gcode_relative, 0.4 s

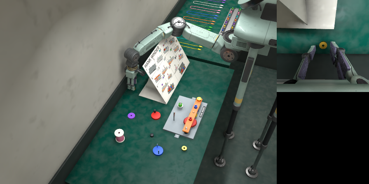R 737 344 49, 5 0 -100, -2 100 -1, 45. Base. Camera 55 1466 1361, 34 -60 -73, -89 -44 -6

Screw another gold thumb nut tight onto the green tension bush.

G91 G1 X-0.6 Y-0.6 Z-1.9
